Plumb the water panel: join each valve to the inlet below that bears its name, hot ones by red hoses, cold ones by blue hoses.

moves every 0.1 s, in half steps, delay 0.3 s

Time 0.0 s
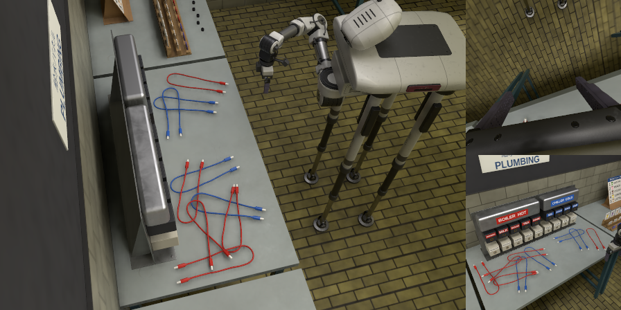C555 R545885617501600500510500400110e604851682

hold
R500496500
R500486500e500486500
R500472500e500472500
R500458500e500460500
R500450500e499454498
R500448500e499454498
R500458500e500458500
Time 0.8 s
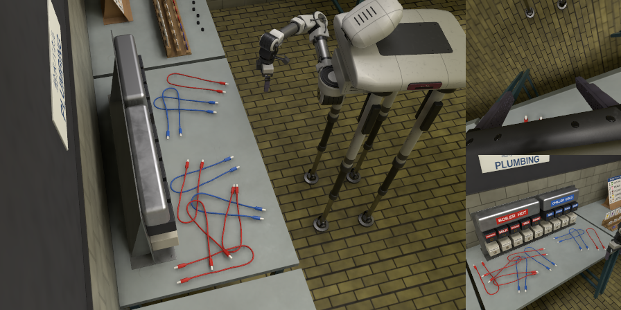C555 R545880617501600500510500400110e604846682

R500462500e500460500
R500460500e500460500
R500460500e500462500
R500464500e500462500
R500462500e500462500
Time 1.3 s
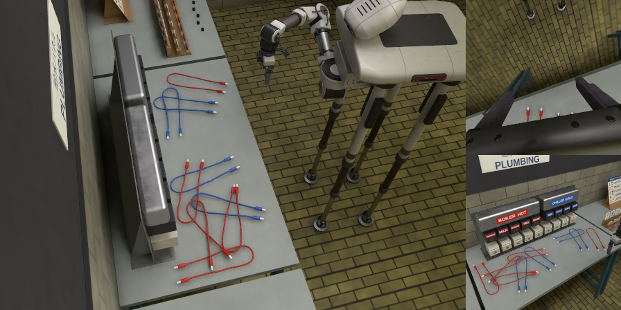C555 R545868617501600500510500400110e604835681

R500464500e500462500
R500462500e500462500
R500464500e500462500
R500462500e500462500
R500462500e500462500
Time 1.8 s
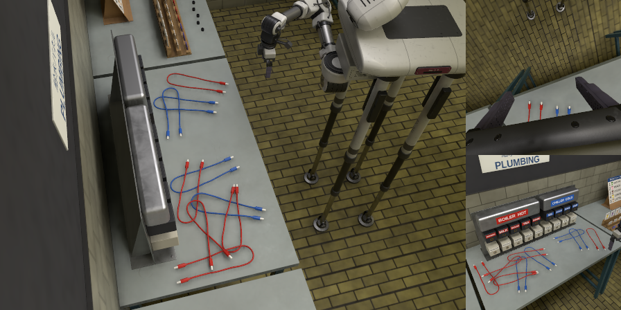C555 R545858617501600500510500400110e604825681

R500468500e501464502
R500480500e501474502
hold
hold
hold
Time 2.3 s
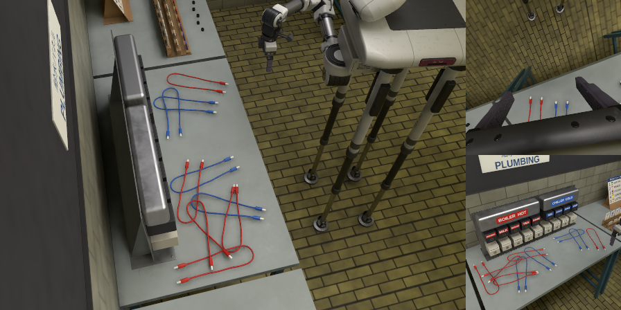C555 R545850617501600500510500400110e604816682

hold
hold
B500502500
B501505501
B501508502
B502512503
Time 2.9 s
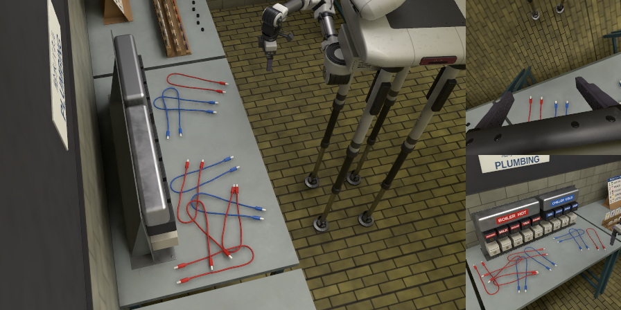C555 R545850617501600500510500400110e604816682

B502516503
B503520504
B503523504
B504526505
B504529506
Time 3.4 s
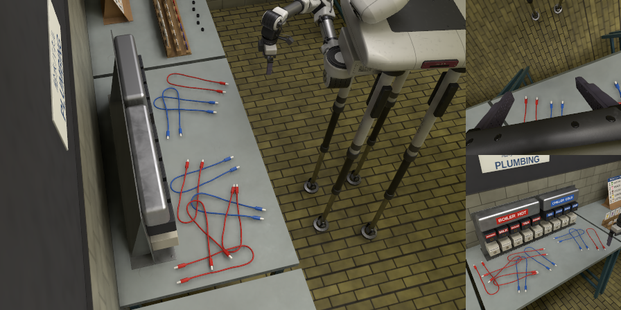C555 R545850608501600500511500401110e603816674

B505532507
B505535507
B505538507
B505540508
B506541508
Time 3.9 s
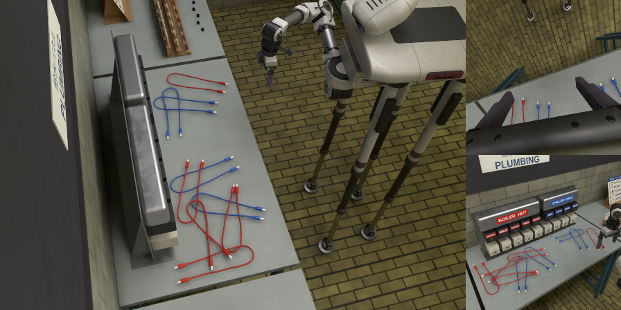C555 R544850591501600500513500401110e600816657

B506543508
B506544509
B506546509
B506546509
B507547509
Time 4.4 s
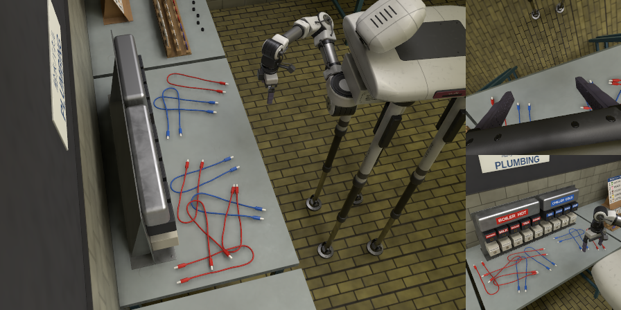C555 R544850565501600500516500401110e598816633

B507547510
B507547510
B506547509
B506546509
B506545509
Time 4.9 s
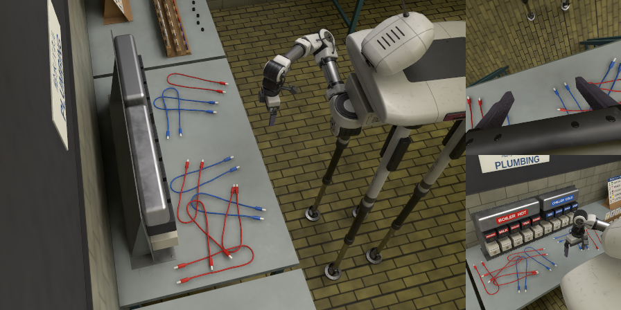C555 R545850533501600500520500402110e597816605

B506543509
B506542508
B505540508
B505538507
B505535507
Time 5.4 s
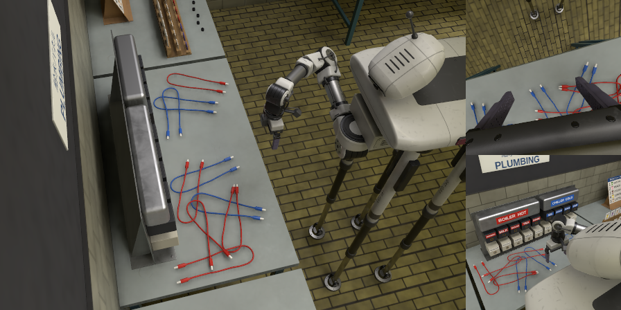C555 R546850508501600500522500403110e596816580

B505532506
B504530506
B504527506
B503524505
B503520504
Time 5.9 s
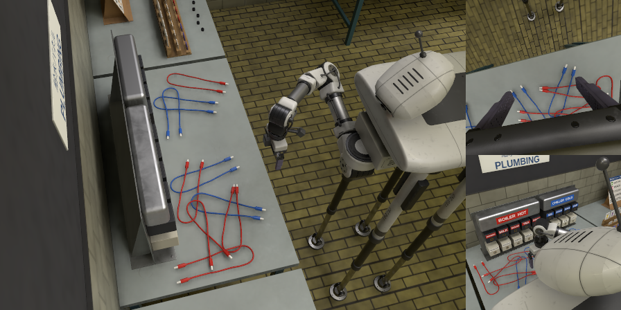C555 R548850487501600500525500403110e596816560

B502517503
B502513503
B501509502
B501505501
hold
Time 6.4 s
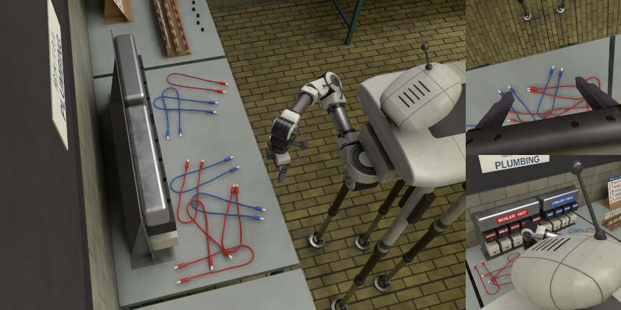C555 R550850475501600500526500403110e597816548

hold
R496504495502514493460
R492508488504526486460
R484514476503532482460
R475520468502532480500
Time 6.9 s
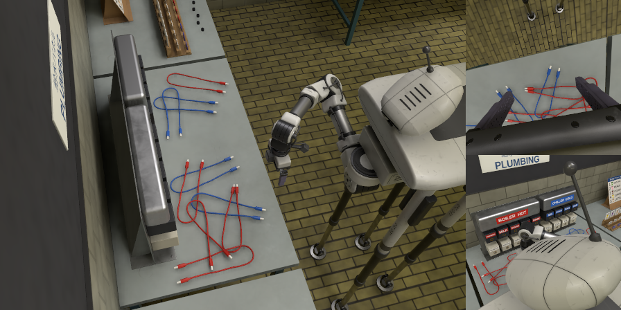C555 R549850473504600501520500402110e596815546

R468530460500534481460
R462536454499534484460e442488464
R455542445499532484460e436494460
R448546439496532482460e429504456
R444552432494532483500
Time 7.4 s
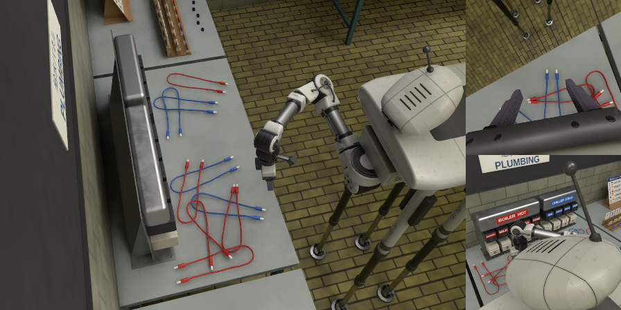C555 R541857463521598498491500400070e583810539

R441556431495532485500
R441558429495532485500
R441558429493532485500
R441558429491532486500
R441560431491532486500
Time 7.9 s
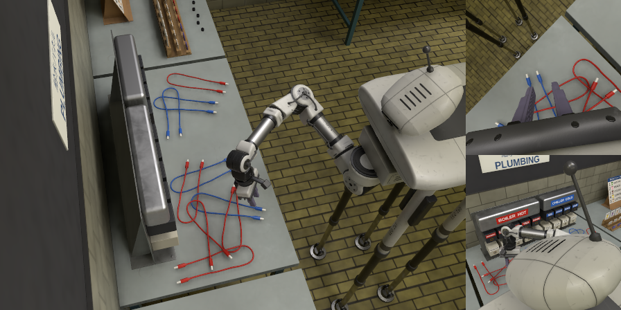C555 R527871445534593487463501407030e564814526

R443558435489532487500
R446556440487534487500e463548464
R453554446487534487500
R459550452487534487500
R466544461485532488500
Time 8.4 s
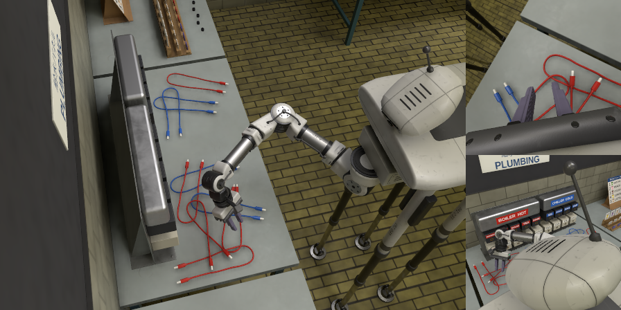C555 R514884430540587471440501420030e551827515

R472540471486532490500
R481536481487526492500
R488530489490518495500
R496518495495510497500
R499506498
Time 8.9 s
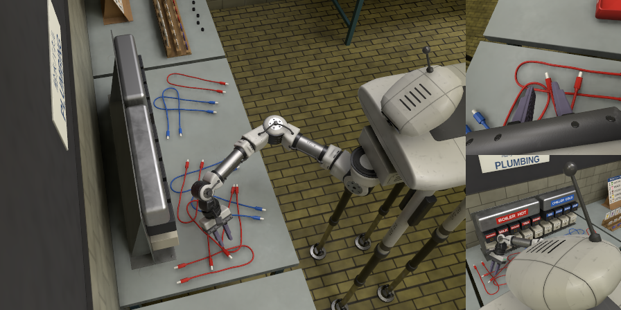C555 R505896420538577449419501441030e548839513

hold
hold
R506514492489490493494
R511528484480482485500
R514538479477478482500
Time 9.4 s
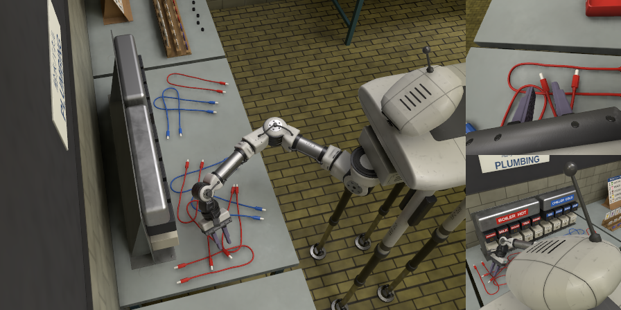C555 R505898420537577447418500443030e548842513

R511536482482482485500
R507532489489488491500
R503528497
R502518499
R500506500
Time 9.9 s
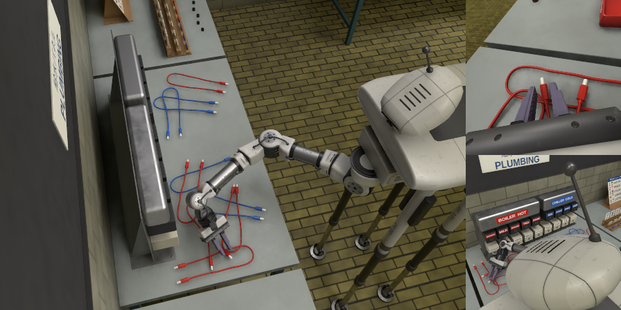C555 R507906416553563443427500432024e545855507

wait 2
R500502500
R500504500
R500506500
R500506500
R500506500
